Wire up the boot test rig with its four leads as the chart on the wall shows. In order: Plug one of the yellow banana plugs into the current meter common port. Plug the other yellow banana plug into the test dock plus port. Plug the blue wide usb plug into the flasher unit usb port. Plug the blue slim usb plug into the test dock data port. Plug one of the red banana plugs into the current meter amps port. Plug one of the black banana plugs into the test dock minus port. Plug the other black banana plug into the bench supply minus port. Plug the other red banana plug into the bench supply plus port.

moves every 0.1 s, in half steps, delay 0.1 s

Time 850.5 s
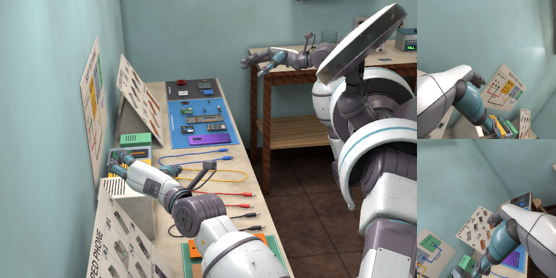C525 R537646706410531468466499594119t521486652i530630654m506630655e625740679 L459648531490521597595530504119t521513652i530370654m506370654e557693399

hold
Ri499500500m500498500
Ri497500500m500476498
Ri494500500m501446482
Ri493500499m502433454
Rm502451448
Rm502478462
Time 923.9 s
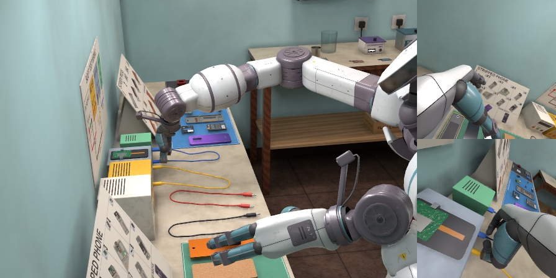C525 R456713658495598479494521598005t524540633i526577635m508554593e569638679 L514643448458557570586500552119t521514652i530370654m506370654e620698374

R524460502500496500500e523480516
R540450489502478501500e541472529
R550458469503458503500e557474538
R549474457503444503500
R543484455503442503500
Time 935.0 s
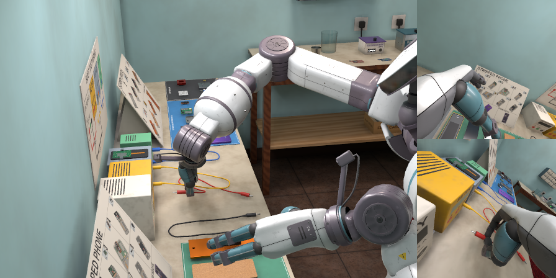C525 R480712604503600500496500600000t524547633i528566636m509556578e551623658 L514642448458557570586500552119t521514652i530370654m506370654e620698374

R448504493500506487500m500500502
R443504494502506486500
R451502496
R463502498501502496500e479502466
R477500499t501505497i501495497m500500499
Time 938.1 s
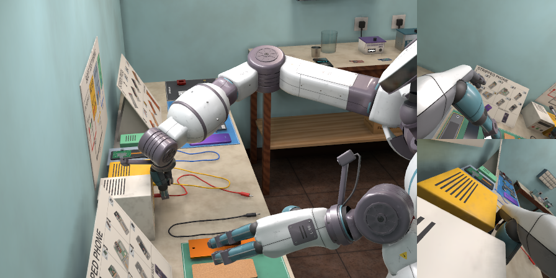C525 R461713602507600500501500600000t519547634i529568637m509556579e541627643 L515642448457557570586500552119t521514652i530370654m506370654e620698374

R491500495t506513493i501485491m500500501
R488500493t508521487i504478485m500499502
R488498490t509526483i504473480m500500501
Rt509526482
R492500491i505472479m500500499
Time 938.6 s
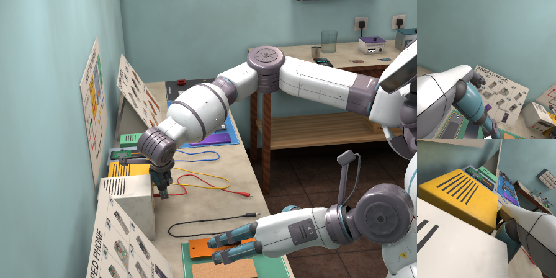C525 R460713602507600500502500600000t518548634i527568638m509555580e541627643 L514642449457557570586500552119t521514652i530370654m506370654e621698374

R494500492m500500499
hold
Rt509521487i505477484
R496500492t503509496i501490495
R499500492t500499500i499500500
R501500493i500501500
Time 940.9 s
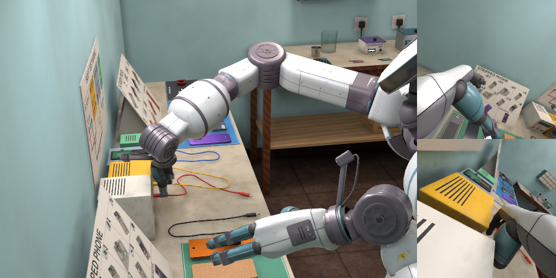C525 R462708601507600500498500600005t524540633i527576636m509554593e543623645 L514643448458557570586500552119t521514652i530370654m506370654e621698374

R546480473503438505500e540466546
R542490475502438507500e543470549
R538494477502440507500e543478549
R535496477500440506500e544484550
R535500477500438506500e546492551
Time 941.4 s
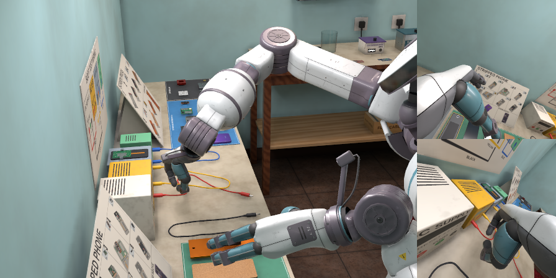C525 R473703595500600506451495587005t524540633i527576636m509554593e552615656 L514642448458557570586500552119t521514652i530370654m506370654e621698374

R532498480498438506500e552494557
R534500481496438507500
R531500482496440507500
R530502483496440507500e559514560
R527502483495438506500e563512558
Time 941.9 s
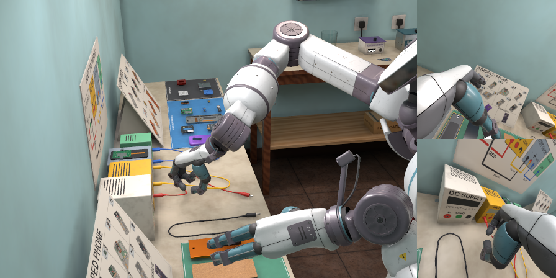C525 R481703589492600504413491549005t524540633i527576636m509554593e564615669 L514642448458557570586500552119t521514652i530370654m506370654e620698374

R527500483493438505500e566514558
R527500486493438505500e566522555
R527500486492438506500e567524554
R527502486491438505500e562516544
R526502485492438504500e556524542
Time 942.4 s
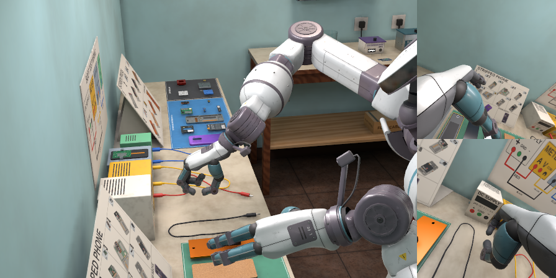C525 R488703585488599495401488498005t524540633i527576636m509554593e579618683 L514643448458557570586500552119t521514652i530370654m506370654e620698374

R523500485492440501500e544526532
R523502485492440501500
R522502487492444501500
R517500489492450501500
R513500490493458499500e505502504
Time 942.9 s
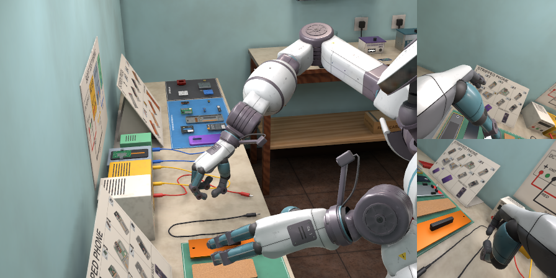C525 R495703580491598484415484449005t524540633i527576636m509554593e589621689 L514642448458557570586500552119t521514652i530370654m506370654e620698374

R512500489493460499500e501536508
R515500489493458499500e500576516 Le500500500
R517504489493454496500e495584512
R523502485493450496500
R525500479493444496500
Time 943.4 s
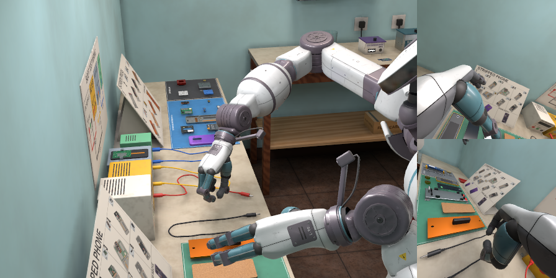C525 R500703577499597478440481422005t524540633i527576636m509554593e590631691 L514642448458557570586500552119t521514652i530370654m506370654e620698374

R531502476493440496500
R533504473492438494500e452550476
R539508470492440494500e448538469
R545510465495442493500e446530468
R545516468497458495500e461524475
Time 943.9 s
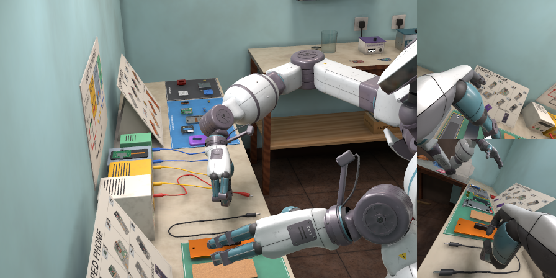C525 R508704571513596475484477404005t524540633i527576636m509554593e581644688 L514643448458557570585500552119t521514652i530370654m506370654e620698374

R541528477e483520489
R529524488500494497500e500508500
R517518496
R506508500
hold
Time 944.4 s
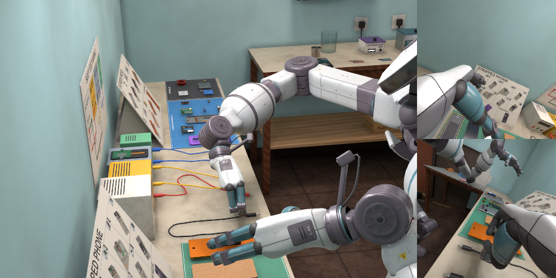C525 R518709566520595477502476403005t524540633i527576636m509554593e577648685 L514643448458557570586500552119t521514652i530370654m506370654e620698374

hold
hold
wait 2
R508512499t500502501i500499500
R517526501503498500500t500503500i500497499m500500499
R523540504503496500500t500501500i500499500m499500500
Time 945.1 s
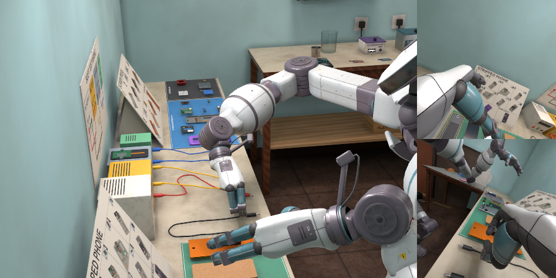C525 R518709566520595477502476403004t524540633i527576636m509554593e577648685 L514643448458557570586500552119t521514652i530370654m506370654e620698374

R520542504503496500500t500501500
R516544503e501516498
R509538502e501512498
R503532500e500506500
R502526501502500501500e497508497
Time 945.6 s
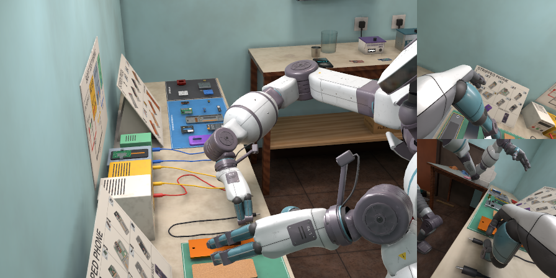C525 R522719566521595479504477403002t524542633i527575636m508554593e578652686 L514642448458557570586500552119t521514652i530370654m506370654e620698374

R500514503504500501500
R498506506509500502500
R499504507512500502500
R499504507514500502500
R499504507514500502500
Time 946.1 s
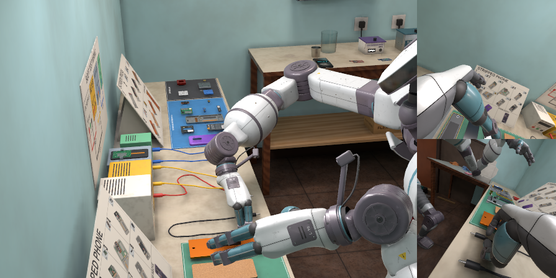C525 R522723568520597484505482402002t524542633i527575636m508554593e577651685 L514642448458557570586500552119t521514652i530370654m506370654e620698374

R498504506514500502500t500499500
R500504503509500502500
Rt500498501
hold
hold
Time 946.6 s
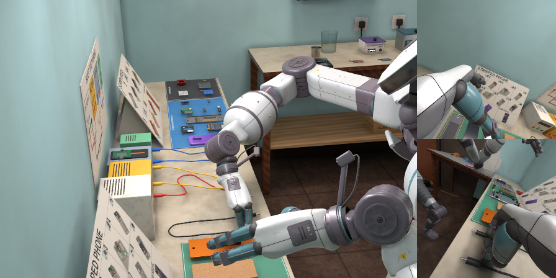C525 R522724569518598492505491400001t524543633i527575636m508554593e576648684 L514643448458557570586500552119t521514652i530370654m506370654e620698374

R500504500t500502501i500496500
Rt500504501i500495500
Ri500495500
Rt500503501i501495500
Rt500503500i501495500
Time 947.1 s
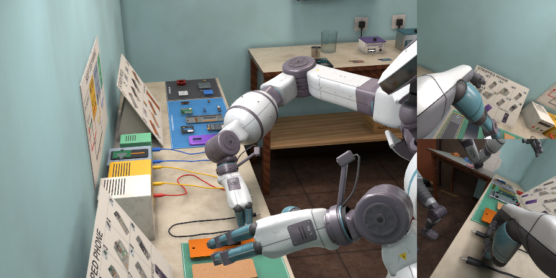C525 R522724569518598492505491400000t524546633i527571636m508554593e576648684 L514642448458557570586500552119t521514652i530370654m506370654e620698374

Rt500503500i501495500
Rt500502499i500496498
Rt500503498i500496497m501500498
Ri501496497
Ri501496498m500500497
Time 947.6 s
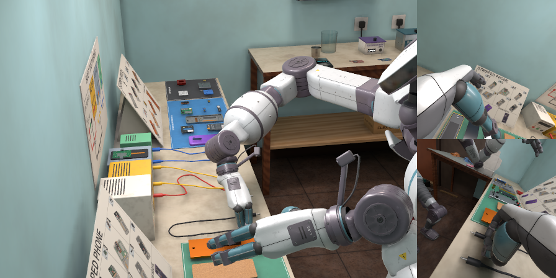C525 R522724569518598492505491400000t524547633i527567636m508554592e576648684 L514642448458557570586500552119t521514652i530370654m506370654e620698374

hold
hold
R497482503e500486500
R494462510500504500500
R481452531500524500500t501504499m500500499
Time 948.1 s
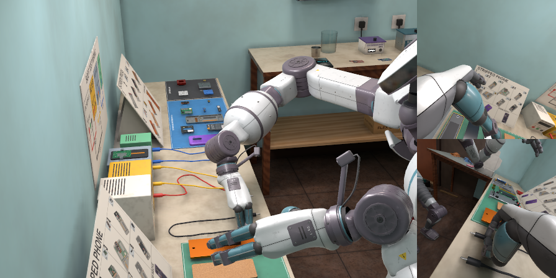C525 R522723569518598492505491400000t524547633i528567635m508554590e576647684 L514643448458557570586500552119t521514652i530370654m506370654e620698374

R473458551500546500500i501495498m500500498
R469472562499558502500t501505498m500500496e578474544
R470482558499560502500t500503499i500496498e576474540
R472490552499562502500t500504498m500501497e570474535
R476494548499562502500e565476528
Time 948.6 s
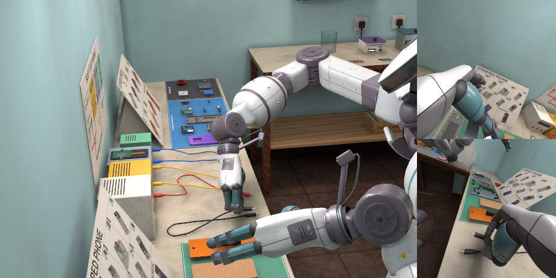C525 R515714580514598486469491405000t524547633i528566636m508554586e589641692 L514642449458557570586500552119t521514652i530370654m506370654e621697374

R477494546500562503500
R476488545500562503500m500500501
R482500543502562501500
R478496539500560503500e540506515 Le498500499
R479496537503560503500e532518514
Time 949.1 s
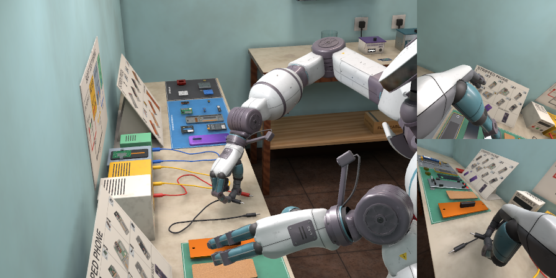C525 R509713592505598481425491435000t524547633i528567636m508555585e603635698 L514643448458557570586500552119t521514652i530370654m506370654e621698374

R481498539503562503500e525520508
R479494537503562503500
R478490536502562504500
R482502537503562500500
R479498537503564500500e480504496
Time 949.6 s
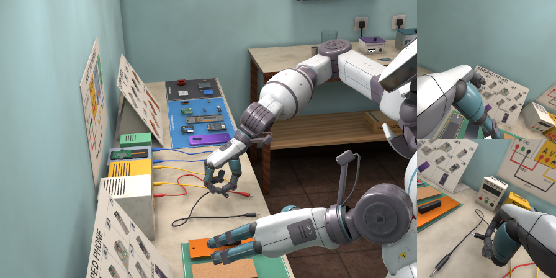C525 R503711601493598482402490481000t524547633i528567636m508555586e609639700 L514642448458557570586500552119t521514652i530370654m506370654e621697374

R478496536504564501500
R478496536504562501500t501505498i501495497m500500499
R479494534504562501500t501504498i501496498
R479498537504562498500e443492478
R478498536504562498500
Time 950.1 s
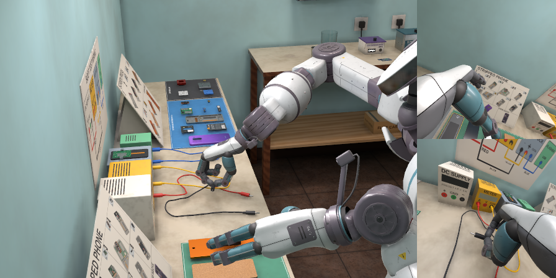C525 R498710611485598489407490534000t524547633i528567636m508555585e602641698 L514642448457557570586500552119t521514652i530370654m506370654e620698374

R475496536504562498500m500500501
R475498539504564498500
R475496539505562497500e428488461
R474498541505562497500e430478459
R471494544505562497500e434482460
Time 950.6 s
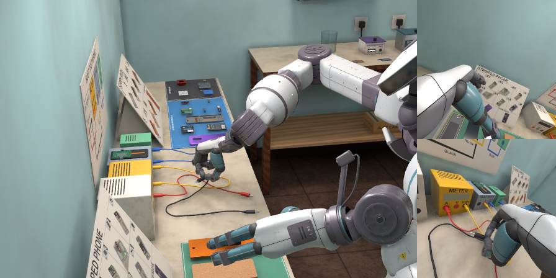C525 R492709621482598499437490577000t524547633i528567636m508555586e587639691 L514642448458557570586500552119t521514652i530370654m506370654e620698374

R469498550504564495500e438496461
R463496553503562497500e444504464
R454500558503556497500e450506466
R449510561503546497500e453508466
R449516546503528497500
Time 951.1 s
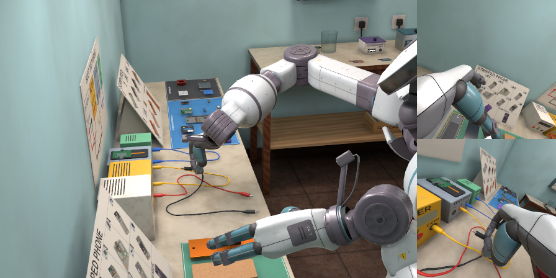C525 R483708634485599508484489598000t524547633i528566636m508555586e574638683 L514643448458557570586500552119t521514652i530370654m506370654e620698374

R458524522t501505498i501495497m500500499
R474520507501502498500t501506498m500500498
R487510503t501506497i501494496
Rm500500497
Rt501504498i501496498m500500496
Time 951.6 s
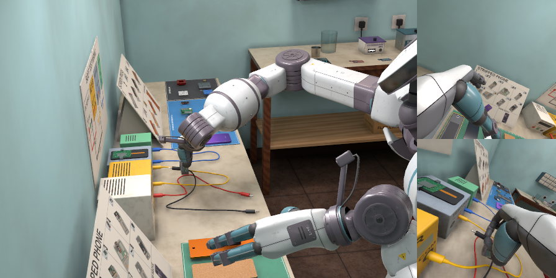C525 R474712640488599511497489599000t524548633i528566636m508555584e568640678 L514643448458557570586500552119t521514652i530370654m506370654e621698374

hold
R498502499m500501497
Ri500496498
hold
hold
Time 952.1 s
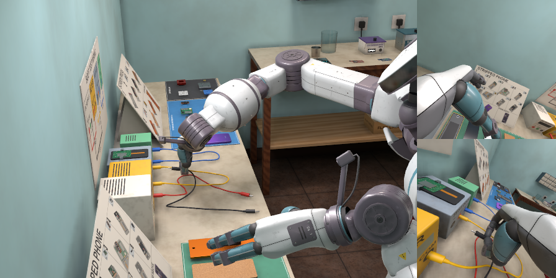C525 R474712640488599511496489599000t524548633i528566636m508556579e568640678 L514643448458557570586500552119t521514652i530370654m506370654e621698374

R484502500501504490500
R467504499502506478500e454490459
R453506497504508470500m500500501e432478435
R453506497504510470500t501503498i501497498e428472427
R461502496502508478500t501504498i501496498e448472441
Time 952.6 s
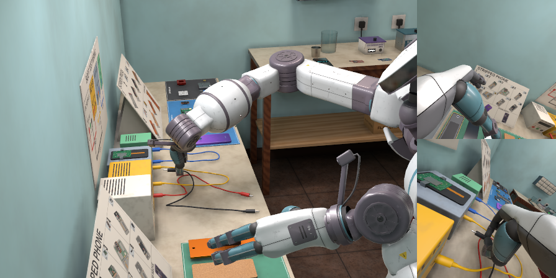C525 R469713640501599512498488599000t524548633i528566636m508556579e560638671 L514642448457557570585500552119t521514652i530370654m506370654e620698374

R469500497e468478460
R477496499501500498500t501505498i501495497m500500499e485480477
R489502501i501496498e489488485
R490500499t500503499i500497499m501500500e495488491
R493500499m500499502
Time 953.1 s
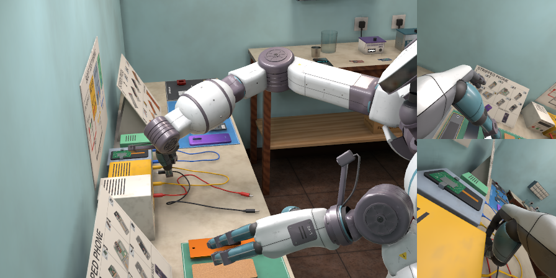C525 R462713639511598514501486599000t524548633i528566636m508556579e552633660 L514642448458557570586500552119t521514652i530370654m506370654e620698374

R493498499i500497498
R496504499m500499502
R493500499
R491500498
hold
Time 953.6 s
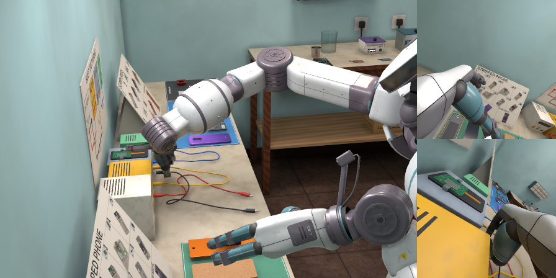C525 R461713639511598514501486599000t523548633i528566636m509555581e551633659 L514643448458557570586500552119t521514652i530370654m506370654e621698374

R496500499t502504498i501496498
Ri501495498m500501499
Rt502505498i501495497m500501498
Ri501494497
Rt502507497i501493496
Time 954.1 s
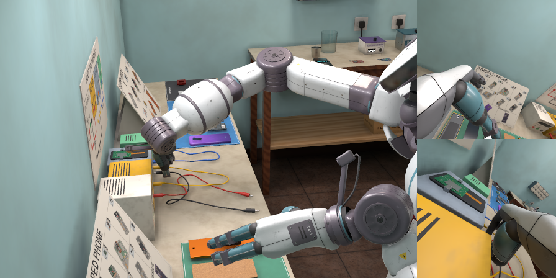C525 R460713639511598514501486599000t523548633i528566636m509555581e550633659 L514642448458557570586500552119t521514652i530370654m506370654e621698374

R493500499499498502500m500500499
R490500499
R488500498500500503500
R490500497500500503500
R487500497
